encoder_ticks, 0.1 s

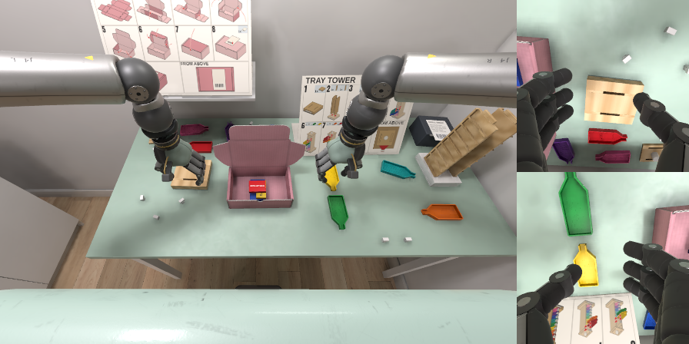R joints 105 43 -115 112 -72 4 66, 488 -226 963, 0 0 -100, -1 100 0, 45, tips 0 -33 145, 23 30 146, 0 30 147, -23 30 146. L joints 106 43 -117 114 -71 4 70, 478 220 963, -1 0 -100, -1 100 0, 66, tips 0 43 145, 23 -41 147, 0 -41 146, -23 -41 147. Torso joints 789. Base. Head 0 56. Camera 127 0 1504, 56 0 -83, 0 -100 0
3237,2543,737,3319,1228,2093,2798,45,0,-33,145,23,30,146,0,30,147,-23,30,146,3249,2533,722,3341,1238,2096,2841,66,0,43,145,23,-41,147,0,-41,146,-23,-41,147,789,0,0,2048,2049,2685

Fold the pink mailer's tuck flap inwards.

3241,2550,739,3335,1226,2088,2807,45,0,-33,145,23,30,146,0,30,146,-23,30,147,3253,2540,724,3357,1235,2091,2850,67,0,43,145,23,-42,147,0,-40,146,-23,-42,147,789,-17,-1,2049,2049,2685
